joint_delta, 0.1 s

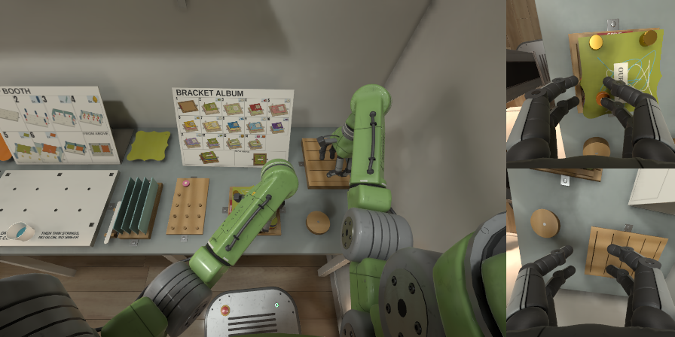R joints 16 -15 91 31 58 -138 33, 493 -295 161, -1 9 -100, 100 9 0, 50, tips 19 -33 147, 18 33 147, -18 33 147, -18 -33 147. L joints -46 -19 66 58 47 -142 -91, 370 -46 79, 4 17 -98, 98 -18 1, 36, tips 18 26 147, 18 -26 147, -18 -26 146, -18 25 145. Torso joints 744. Base. Head -5 57. Camera 102 -7 777, 54 -5 -84, -9 -100 0

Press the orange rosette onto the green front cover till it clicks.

R500503499499500500500499t500500500i500500500m500500500r500500500 L501508476499487521485501t500500500i500500500m500501500r500501501 B500500500
